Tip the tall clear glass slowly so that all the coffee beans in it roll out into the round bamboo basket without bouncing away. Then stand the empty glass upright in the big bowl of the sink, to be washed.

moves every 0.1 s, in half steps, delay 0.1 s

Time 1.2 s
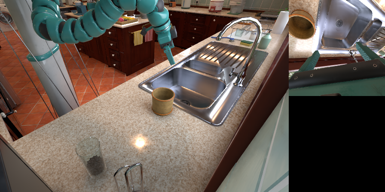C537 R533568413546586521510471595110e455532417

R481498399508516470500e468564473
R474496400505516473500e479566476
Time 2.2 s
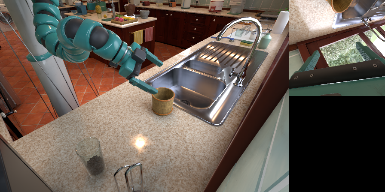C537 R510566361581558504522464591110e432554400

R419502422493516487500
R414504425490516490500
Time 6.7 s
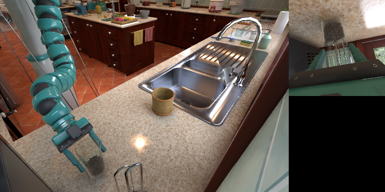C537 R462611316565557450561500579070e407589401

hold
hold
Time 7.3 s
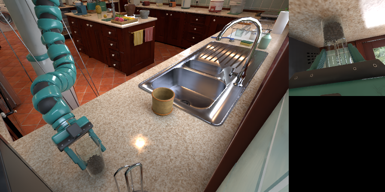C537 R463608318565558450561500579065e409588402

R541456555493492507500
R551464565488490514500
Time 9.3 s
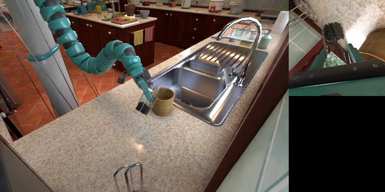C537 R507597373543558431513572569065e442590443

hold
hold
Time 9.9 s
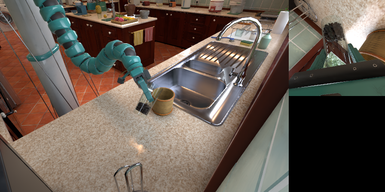C537 R507597373543558431512572568065e442590443

hold
hold
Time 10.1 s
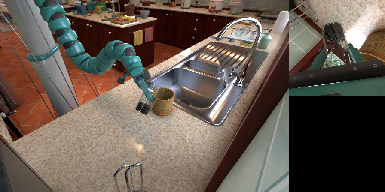C537 R507597373542558431512572568065e441590443

R497496503
hold
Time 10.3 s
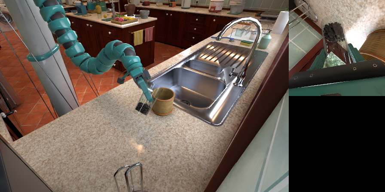C537 R507597373542558431512572568065e441590443

hold
hold
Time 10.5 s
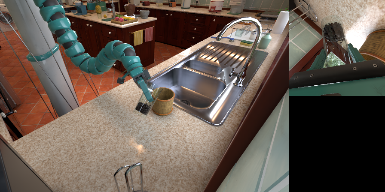C537 R507597373542558431512572568065e441590443

R499494504491500505500
R500492506486500511500
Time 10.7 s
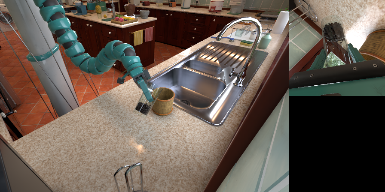C537 R507597373542558430512572568065e441591444

R503490509483500514500
R505490509481500515500
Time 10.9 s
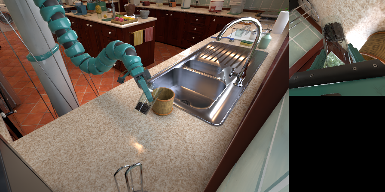C537 R507597373540556427509577564065e442591444

R504490507478500518500
R503488509478500518500
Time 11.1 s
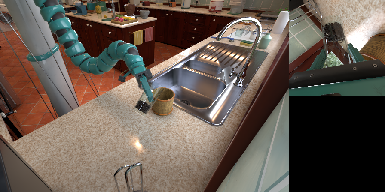C537 R508596374536553423504581558065e443591445

R503486509478500515500
R504488510478500515500
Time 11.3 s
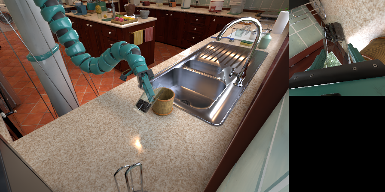C537 R509595375533549419498586551065e444592446

R504488510478500518500
R504488510478500518500
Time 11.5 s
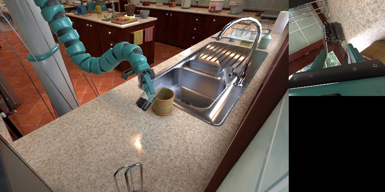C537 R509594375530544416493589545065e445592448

R503488509480500517500
R503488509481500515500
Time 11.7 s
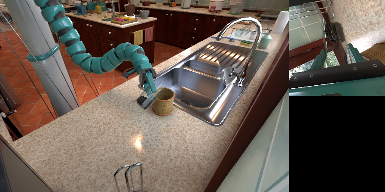C537 R510594376527540412487592538065e445593448

R503488509481500515500
R503492509481500515500
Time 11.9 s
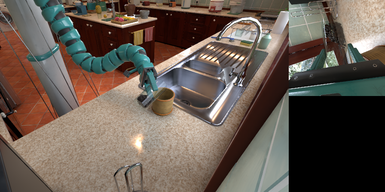C537 R510592376525535410482593531065e446593449

R501492507484500512500
R501492507486500511500
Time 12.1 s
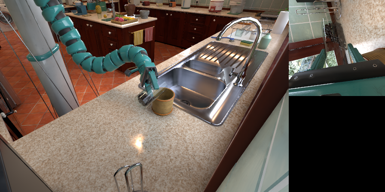C537 R511592377523531408476594525065e446593450

R501490507487500510500
R501490507489500508500
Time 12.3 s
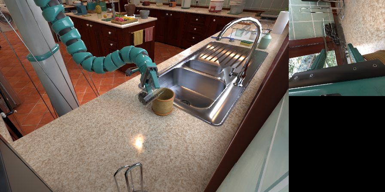C537 R511592378522527406473594521065e447594451

R500492506489500508500
R500494506490500507500
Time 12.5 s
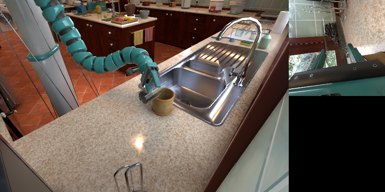C537 R512591378522524405470594517065e447594451

R500494506493500507500
R500492506493500507500
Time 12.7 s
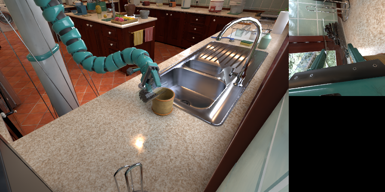C537 R512591378521522405468594514065e447594452

R500492506491500505500
R500492506490500507500
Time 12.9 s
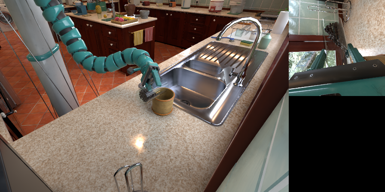C537 R512590379521520404465593512065e447595452

R499492504490500507500
R500492506491500505500
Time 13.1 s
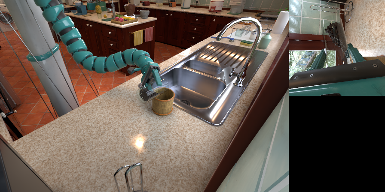C537 R513590379520517404463592509065e447595452

R500494506493500507500
R501494504493500507500
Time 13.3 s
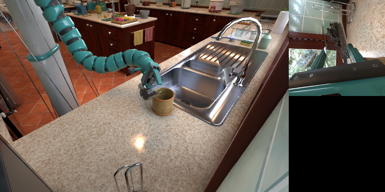C537 R513589379520515403461592506065e448595453

R501494504491500505500
R500494506491500505500
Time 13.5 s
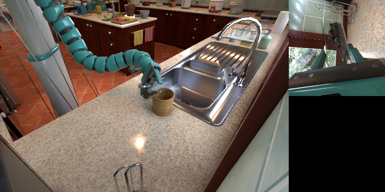C537 R513589380520513403459591504065e448595453

R500494506493500507500
R501492507491500505500
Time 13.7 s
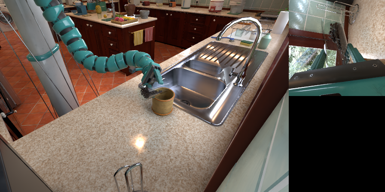C537 R513589380519511402457590501065e448595454

R501490507490500507500
R500490506490500507500
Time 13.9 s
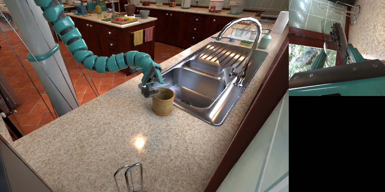C537 R514589380519508402455589498065e448596454

R500492506493500507500
R500494506493500507500
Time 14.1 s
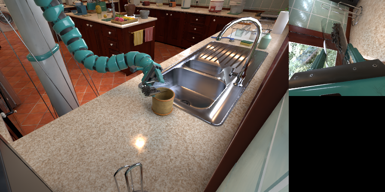C537 R514588381519505402452588496065e448596454

R501494507491500505500
R501494507491500505500
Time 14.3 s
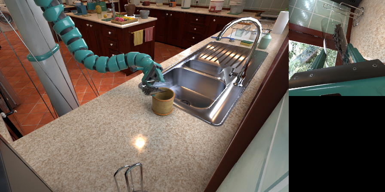C537 R514588381519503402450587494065e449596455

R501492507491500505500
R501492507491500505500
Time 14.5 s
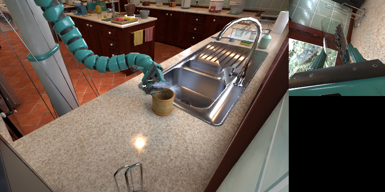C537 R515587382519501402449585491065e449596455

R503492506493500507500
R503492506491500508500
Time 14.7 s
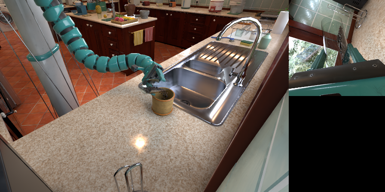C537 R515587382519499402447584489065e449596456

R501492507490500507500
R501494507490500507500
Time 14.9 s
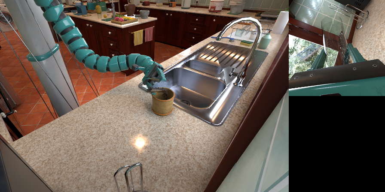C537 R516587383519496402444582486065e449597456

R501494507491500508500
R501494507491500508500
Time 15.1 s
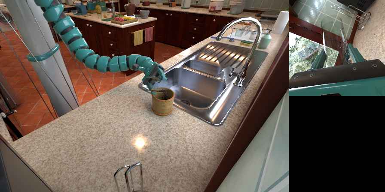C537 R516586383519493402442580484065e449597457

R503494509490500507500
R503492509490500507500
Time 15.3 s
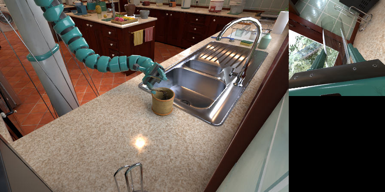C537 R516586384519491402440577481065e450597457

R501494507
hold
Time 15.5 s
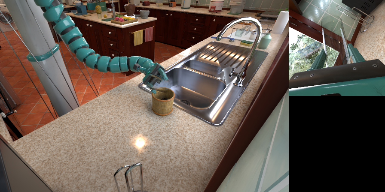C537 R517585384519488403438575479065e450597458

hold
hold
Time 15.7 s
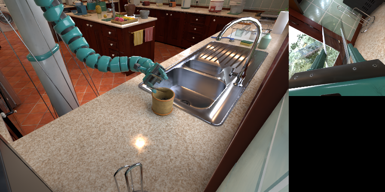C537 R517586384519488403438575479065e450597458

hold
hold
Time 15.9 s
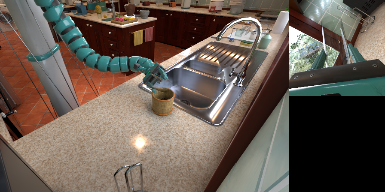C537 R517586384519488403438575479065e450597458

hold
R501480504506500494500
